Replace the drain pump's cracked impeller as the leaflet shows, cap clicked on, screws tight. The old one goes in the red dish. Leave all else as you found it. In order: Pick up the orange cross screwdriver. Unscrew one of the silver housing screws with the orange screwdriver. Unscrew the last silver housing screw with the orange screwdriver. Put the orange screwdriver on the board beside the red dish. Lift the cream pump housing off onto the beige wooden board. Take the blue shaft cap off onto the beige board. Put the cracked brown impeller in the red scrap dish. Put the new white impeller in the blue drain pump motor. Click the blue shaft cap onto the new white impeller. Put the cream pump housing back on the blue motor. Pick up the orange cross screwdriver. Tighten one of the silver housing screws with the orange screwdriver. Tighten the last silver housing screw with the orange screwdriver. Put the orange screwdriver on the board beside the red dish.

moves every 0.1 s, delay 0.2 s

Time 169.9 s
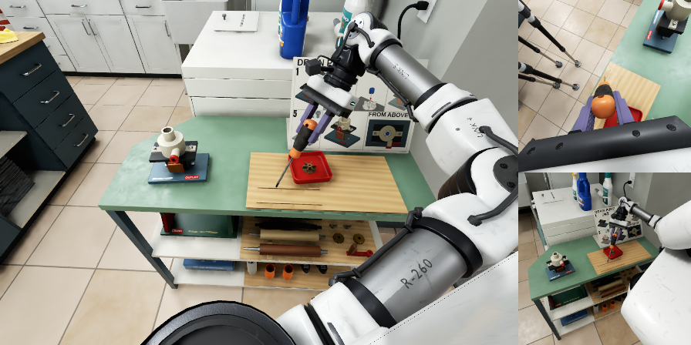C548 R519589367465589470431498573031e563550298 E476548

R449483516507474496500e465487534
R448483516508474496500
R448484516508474497500
R447484516509474498500
R447484517509475498500
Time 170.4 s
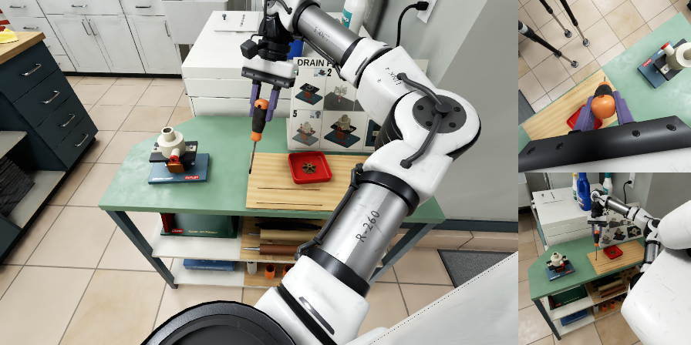C548 R492581375487595471405497533031e545544315 E476548

R447483517509474499500
R447483518509474500500
R447484518510474501500
R447484518510474501500
R449489517509476501500
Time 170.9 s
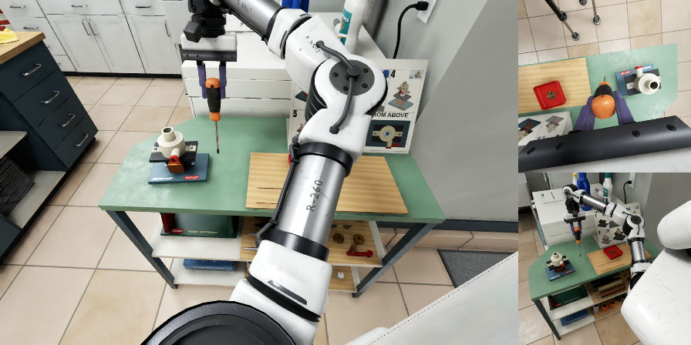C548 R464572384499599483401497486031e521540327 E476548

R454497515508479501500
R471509510506486500500
R488517504503494500500
R498514501
hold
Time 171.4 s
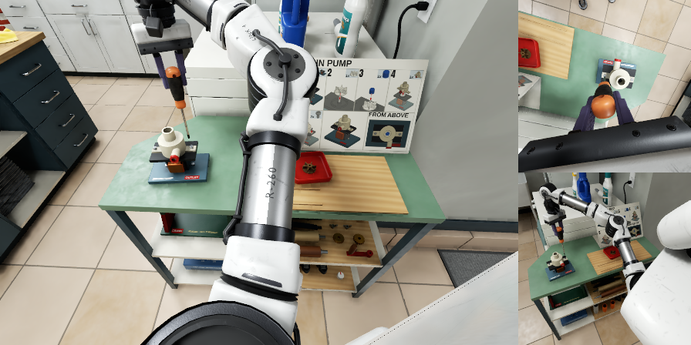C548 R445572390503600495410500456031e506540331 E476548

hold
R501499500500500500500
hold
R501501500500500500507
R501505499
R501509499
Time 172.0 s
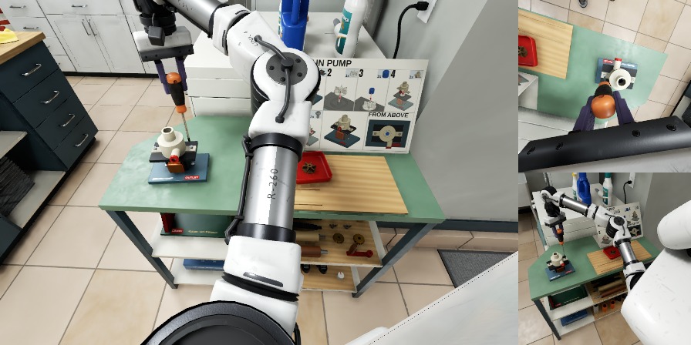C548 R445574390502600495410500456031e506541331 E476548

R501510500
R501510501
R500509501e501501500
R500507501
R500505501503500501500
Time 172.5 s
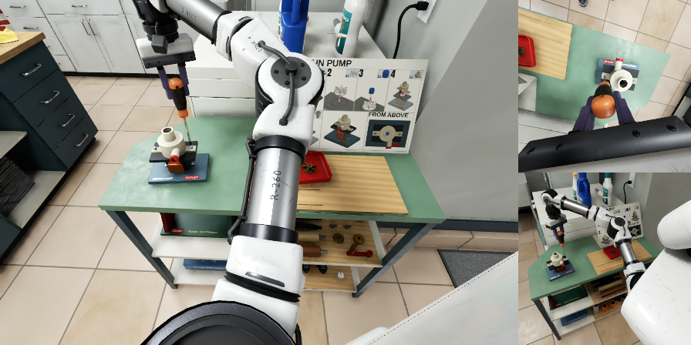C548 R446578390502600495410499456032e508542332 E476548

R499504501505500502500
R499504501
R499504501502500501507
hold
hold
